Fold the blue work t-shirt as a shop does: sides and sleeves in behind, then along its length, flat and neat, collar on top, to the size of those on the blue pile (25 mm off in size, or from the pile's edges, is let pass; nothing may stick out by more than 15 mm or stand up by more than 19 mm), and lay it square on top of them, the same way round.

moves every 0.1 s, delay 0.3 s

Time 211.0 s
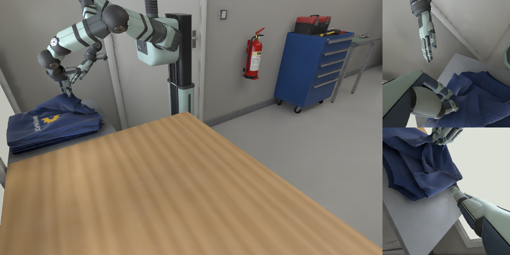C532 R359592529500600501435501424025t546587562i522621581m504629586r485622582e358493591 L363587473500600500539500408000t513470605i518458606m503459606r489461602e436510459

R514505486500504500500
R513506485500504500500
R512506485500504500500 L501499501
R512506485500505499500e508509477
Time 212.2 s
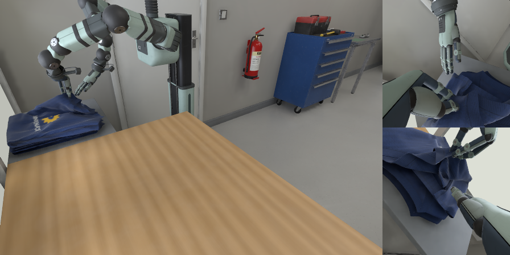C532 R374600508503600502422504438025t546587562i522621581m504629586r485622582e372499558 L364587473500600500539500408000t513470605i518458606m503459606r489461602e436510459

R503511495499502500500
R502512497
R501512499e495515496
R501511500e493515498
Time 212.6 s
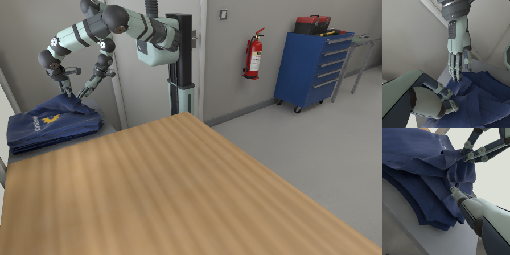C532 R377605502503600502419504441025t546587562i522621581m504629586r485622582e376503551 L364587473500600500539500408000t513470605i518458606m503459606r489461602e436510459

R501510501e493515499
R500508501e494513499
R500504501
hold
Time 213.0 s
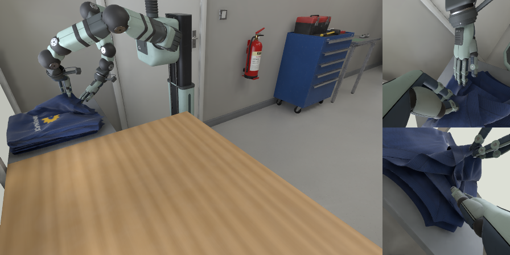C532 R378610501503600502419504442025t546587562i522621581m504629586r485622582e376509549 L364587473500600500539500408000t513470605i518458606m503459606r489461602e436510459

hold
hold
hold
hold
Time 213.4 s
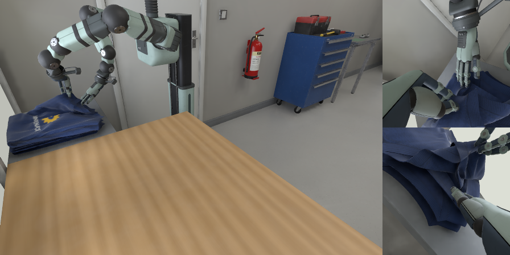C532 R378612501503600502419503442025t546587562i522621581m504629586r485622582e374512548 L364587473500600500539500408000t513470605i518458606m503459606r489461602e436510459

R500499502
hold
R500500502
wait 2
R501499500
R502499499
R502499498
R502499497
R503499497
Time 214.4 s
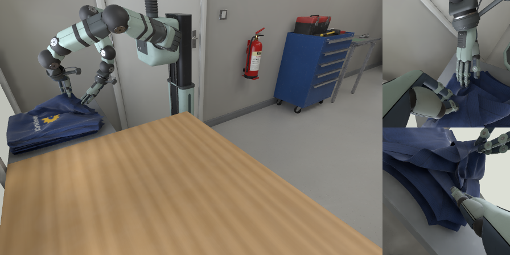C532 R378613501503600502419503442025t546587562i522621581m504629586r485622582e374512548 L364587473500600500539500408000t513470605i518458606m503459606r489461602e436510459

R503500498
R502500498e499505499
R502499498e496506501
R502499498e495508501
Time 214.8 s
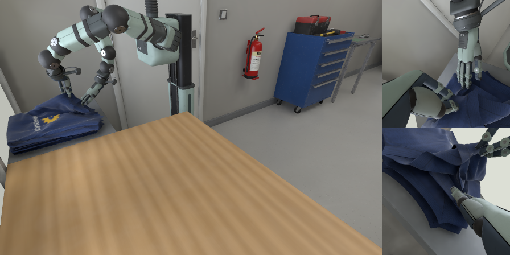C532 R378612499503600502419503442025t546587562i522621581m504629586r485622582e375513547 L364587473500600500539500408000t513470605i518458606m503459606r489461602e436510459

R502499498e496506501
R502499497e499505499
R502499497
R502500498
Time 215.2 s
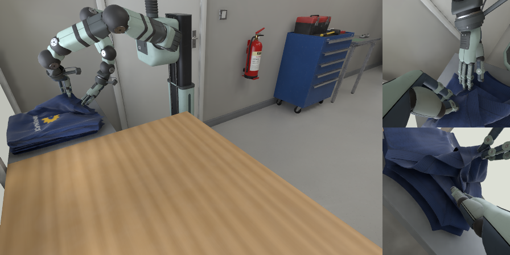C532 R379612498503600502419503442025t546587562i522621581m504629586r485622582e374515547 L364587473500600500539500408000t513470605i518458606m503459606r489461602e436510459

R502500498
hold
hold
hold
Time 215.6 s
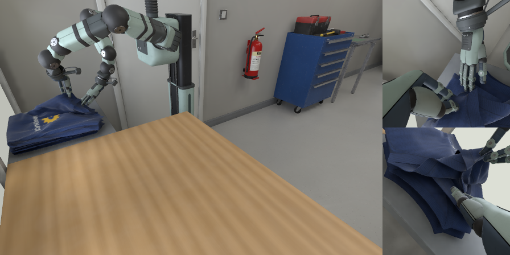C532 R380612496503600502419503442025t546587562i522621581m504629586r485622582e375516547 L364587473500600500539500408000t513470605i518458606m503459606r489461602e436510459

R501499500
R502499498
R502499498
R502499498
R502500498
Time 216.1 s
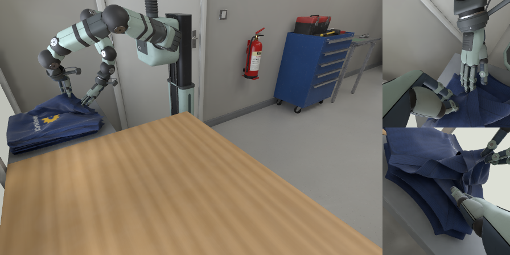C532 R380612495503600502419503442025t546587562i522621581m504629586r485622582e375516546 L364587473500600500539500408000t513470605i518458606m503459606r489461602e436510459

R502500498e497507500
R502499498e495510501
R502499497e496508501
R502499498
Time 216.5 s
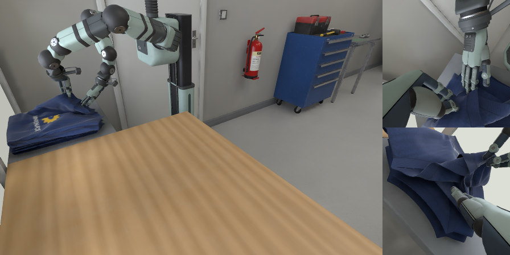C532 R381612494503600502419503442025t546587562i522621581m504629586r485622582e376516545 L364587473500600500539500408000t513470605i518458606m503459606r489461602e436510459

R502499498
R502500498
R502500498
R501499499
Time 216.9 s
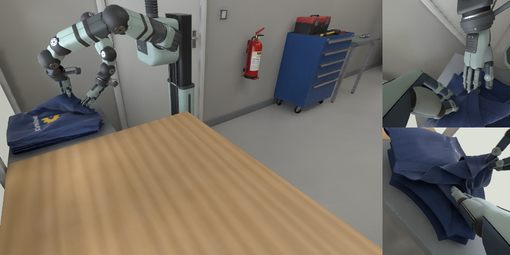C532 R382612492503600502419503442025t546587562i522621581m504629586r485622582e375519545 L364587473500600500539500408000t513470605i518458606m503459606r489461602e436509459

hold
hold
hold
hold
